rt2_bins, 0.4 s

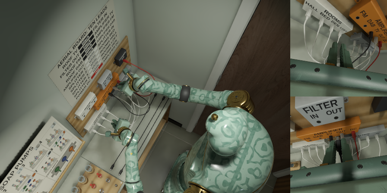R 625 -109 387, 70 0 -71, 1 -100 1, 14. L 577 62 279, 73 -31 -61, 6 -86 50, 8. Base. Camera 191 357 1593, 22 -36 -91, -87 -49 -2

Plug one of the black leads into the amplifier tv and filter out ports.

0 131 127 129 128 129 128 255 128 128 128 128 128 128 234 128 128 128
